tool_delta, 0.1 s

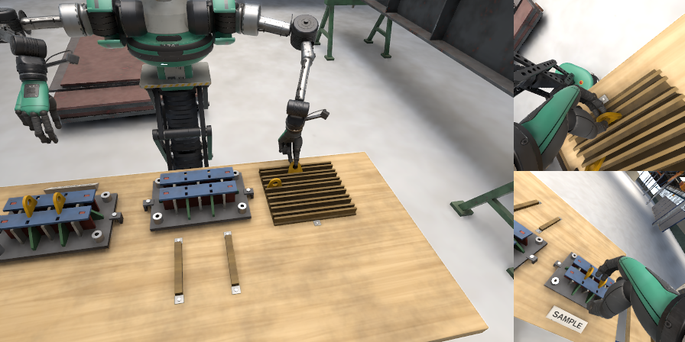R -543 525 698, 0 100 0, 20 0 -98, 52, tips 15 13 124, 24 80 125, 6 80 125, -10 40 66, -21 39 60. L 174 746 860, 9 85 -52, 15 -53 -84, 14, tips 15 -32 125, 24 -61 126, 6 -61 126, -10 -40 66, -21 -40 59. Base. Camera 794, 3 68 73, 100 -4 0

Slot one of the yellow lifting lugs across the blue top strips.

Rt500500500i500500500m500500500r500500499l500500500 L500500500500500500490t500494500i500505500m500505500r500500500l500500500 B500500500
